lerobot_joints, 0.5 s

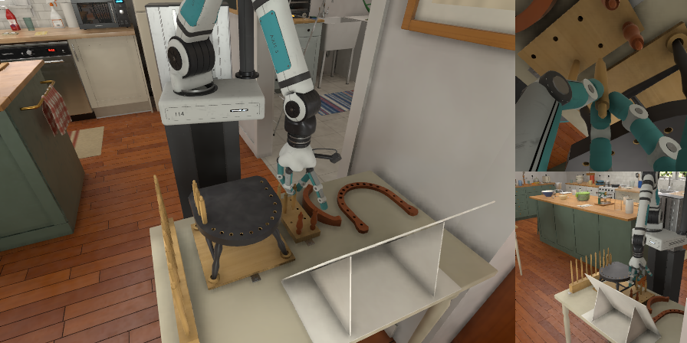R joints -39 28 125 0 27 116, 389 265 159, 1 0 -100, 22 -97 0, 5, tips 0 -10 145, 101 -33 138, 7 9 146, -6 8 146, -98 -32 141. Torso joints 712. Base. Camera 996 66 662, -81 12 -58, 15 99 0
{"j1.pos": -38.8, "j2.pos": 27.8, "j3.pos": 125.0, "j4.pos": 0.0, "j5.pos": 26.7, "j6.pos": 115.8, "grip.pos": 3, "thumb_x.pos": 0.0, "thumb_y.pos": -10.5, "thumb_z.pos": 145.3, "index_x.pos": 101.2, "index_y.pos": -32.8, "index_z.pos": 138.3, "middle_x.pos": 6.8, "middle_y.pos": 9.0, "middle_z.pos": 145.7, "ring_x.pos": -6.3, "ring_y.pos": 8.0, "ring_z.pos": 145.9, "little_x.pos": -98.4, "little_y.pos": -31.9, "little_z.pos": 141.1, "t1.pos": 711.5, "forward.pos": 0.0, "left.pos": 0.0, "turn_left.pos": 0.0}

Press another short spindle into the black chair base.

{"j1.pos": -33.5, "j2.pos": 15.6, "j3.pos": 125.1, "j4.pos": 0.0, "j5.pos": 39.1, "j6.pos": 110.6, "grip.pos": 8, "thumb_x.pos": 0.0, "thumb_y.pos": 15.1, "thumb_z.pos": 125.4, "index_x.pos": 89.9, "index_y.pos": -29.4, "index_z.pos": 145.1, "middle_x.pos": -8.0, "middle_y.pos": -10.7, "middle_z.pos": 128.4, "ring_x.pos": 7.9, "ring_y.pos": -10.6, "ring_z.pos": 128.8, "little_x.pos": -99.5, "little_y.pos": -32.9, "little_z.pos": 140.0, "t1.pos": 711.4, "forward.pos": 0.0, "left.pos": 0.0, "turn_left.pos": 0.0}
